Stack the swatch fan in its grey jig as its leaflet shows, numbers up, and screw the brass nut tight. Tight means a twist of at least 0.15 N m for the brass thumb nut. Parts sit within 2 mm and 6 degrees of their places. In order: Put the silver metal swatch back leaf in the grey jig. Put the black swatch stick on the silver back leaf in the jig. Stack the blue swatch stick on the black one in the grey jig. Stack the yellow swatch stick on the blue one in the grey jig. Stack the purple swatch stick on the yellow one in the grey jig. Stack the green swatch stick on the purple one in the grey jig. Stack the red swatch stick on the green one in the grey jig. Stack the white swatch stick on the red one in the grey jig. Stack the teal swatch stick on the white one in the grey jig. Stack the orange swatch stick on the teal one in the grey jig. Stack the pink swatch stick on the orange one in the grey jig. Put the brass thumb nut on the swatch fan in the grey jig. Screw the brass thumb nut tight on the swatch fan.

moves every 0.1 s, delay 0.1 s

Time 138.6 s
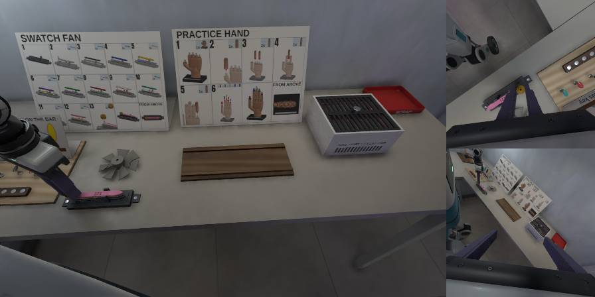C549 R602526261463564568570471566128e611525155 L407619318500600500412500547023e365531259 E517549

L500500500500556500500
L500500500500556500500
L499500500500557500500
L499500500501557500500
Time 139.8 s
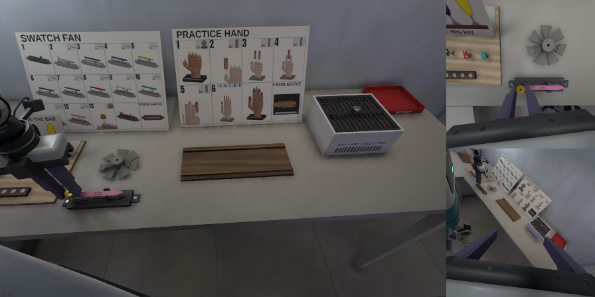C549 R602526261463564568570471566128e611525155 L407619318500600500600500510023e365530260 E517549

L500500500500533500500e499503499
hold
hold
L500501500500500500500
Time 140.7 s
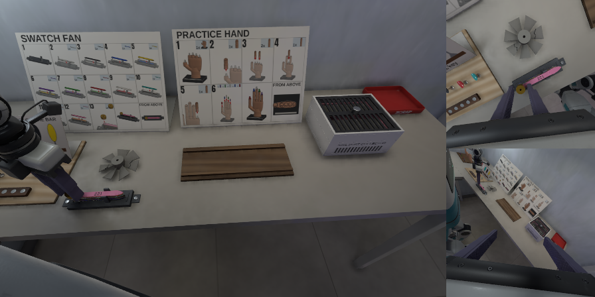C549 R602526261463564568570471566128e611525155 L407619318500600500596500471037e365531259 E517549

hold
L500500500500496500500
L500500500500477500500
L500500500500456500500
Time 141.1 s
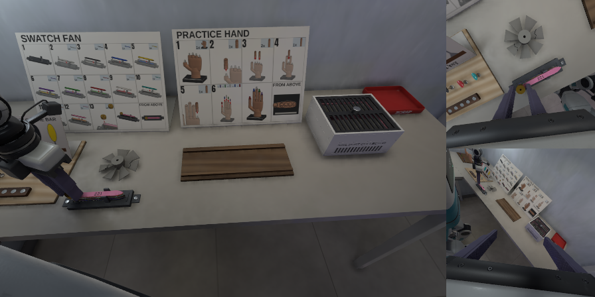C549 R602526261463564568570471566128e611525155 L407619318500600500596500473032e365531259 E517549

L500500500500446500500
L500500500500444500500
L500500500500444500500
L500500500500444500500
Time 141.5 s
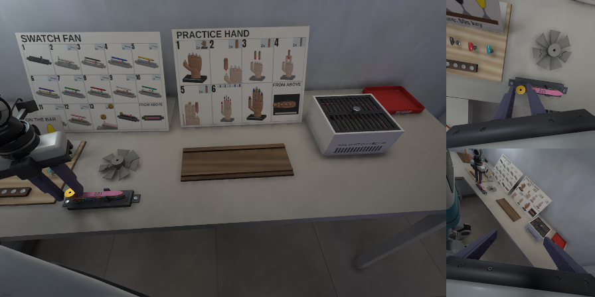C549 R602526261463564568570471566128e611525155 L407619318500600500589500545032e365530259 E517549

L500500500500444500500
L500500500500444500500e500504500
L500500500500444500500
L500500500500444500500
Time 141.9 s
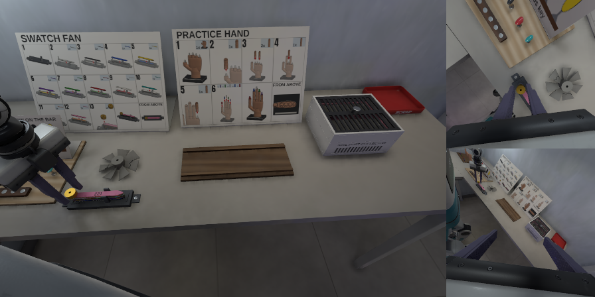C549 R602526261463564568570471566128e611525155 L407619318500600500526500597032e365530259 E517549

L500500500499444500500
L500500500499444500500
L500500500500444500500
L500500500500444500500
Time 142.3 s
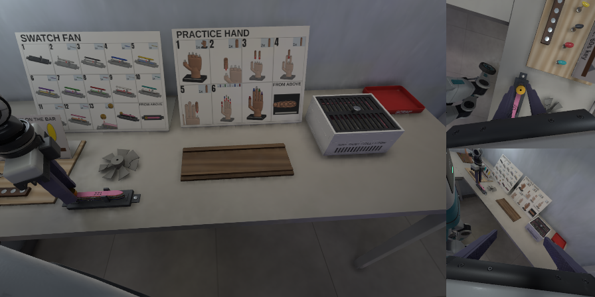C549 R602526261463564568570471566128e611525155 L407619318500600500445500583032e365530260 E517549

L500500500500444500500
L500500500500444500500
L500500500500444500500e499503499
L500500500500444500500
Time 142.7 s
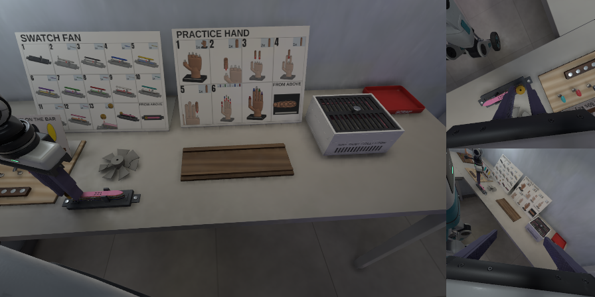C549 R602526261463564568570471566128e611525155 L407619318500600500401500514032e365530260 E517549

L500500501500444500500
L500501500500444500500
L500500500500444500500
L500500500500444499500
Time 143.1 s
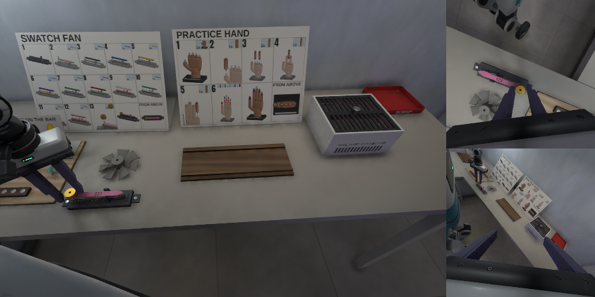C549 R602526261463564568570471566128e611525155 L407619318500600500424500435032e365531260 E517549

L500500500500444500500
L500500500500444500500
L501500500501444500500e499502498
L500500500501448500500
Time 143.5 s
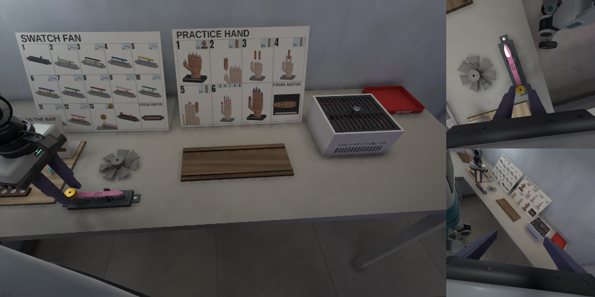C549 R602526261463564568570471566128e611525155 L407619318500600500498500400032e365530260 E517549

L500500500500467500500
hold
hold
hold
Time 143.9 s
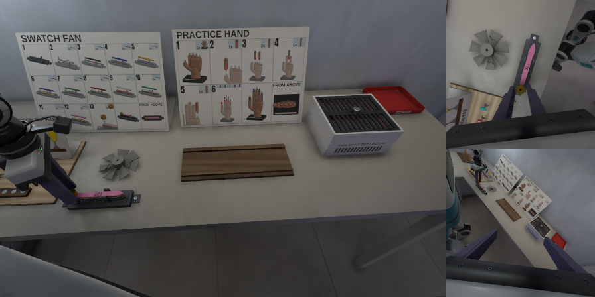C549 R602526261463564568570471566128e611525155 L407620318500600500547500412032e365531259 E517549

L500500500500500500487
hold
hold
hold
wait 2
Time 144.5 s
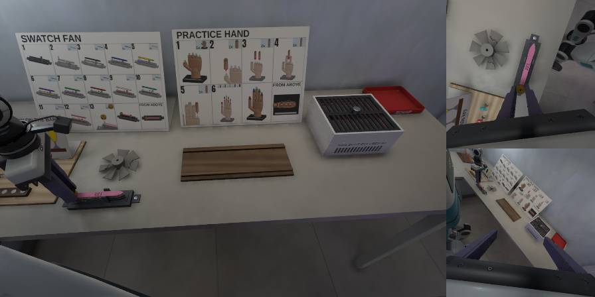C549 R602526261463564568570471566128e611525155 L407620318500600500547500412022e365531260 E517549

L500500500500513500500
L500500500500535500495
L500500500500551500500
L500500500500555500500
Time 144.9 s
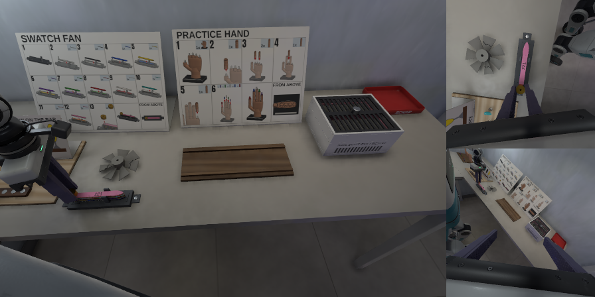C549 R602526261463564568570471566128e611525155 L407620318500600500524500403023e365531260 E517549

L500500500500556500500
L500500500500556500500
L500500500500556500500e500503500
L500500500500556500500
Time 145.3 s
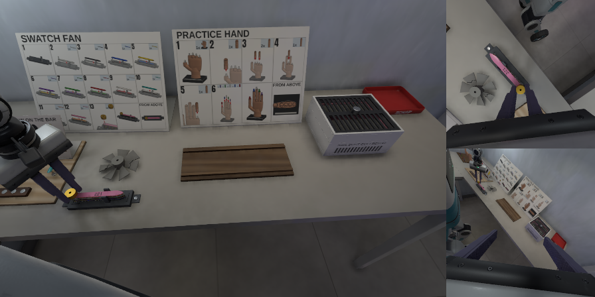C549 R602526261463564568570471566128e611525155 L407620318500600500444500417023e365530260 E517549

L500500500500556500500
L500500499500556500500
L500500499500556500500
L500500500500557501500
